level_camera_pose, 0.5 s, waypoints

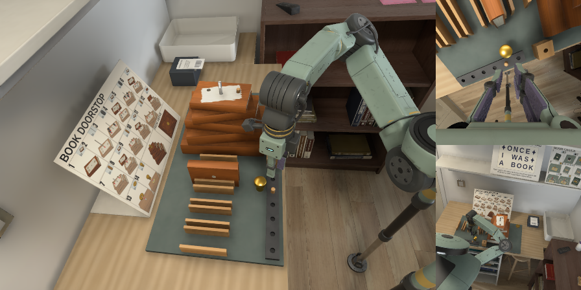R 89 574 404, 0 100 1, 51 -1 86, 23. Base. Camera 1570, -8 76 65, 100 10 0
R522644351500600501551499586023 B500500500

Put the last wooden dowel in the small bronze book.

R523666349500600500546500589023
